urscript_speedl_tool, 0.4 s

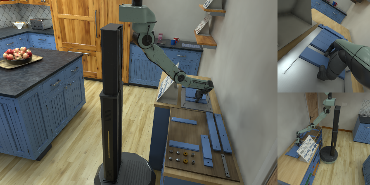R 590 894 1538, -17 99 1, 21 3 98, 25, tips 21 26 129, 22 86 132, 8 54 76, -14 52 67. Base. Camera 912, 3 48 88, 100 -6 0

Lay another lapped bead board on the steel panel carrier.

speedl(in_tool([-0.003, 0.022, -0.006, -0.24, -0.23, -0.01]), a=5)
rq_move(190)
set_thumb([0.000, -0.005, 0.001])
set_index([0.000, 0.008, 0.000])
set_middle([0.000, 0.000, 0.000])
set_ring([0.000, 0.000, 0.000])
set_base([0.000, 0.000, 0.000])
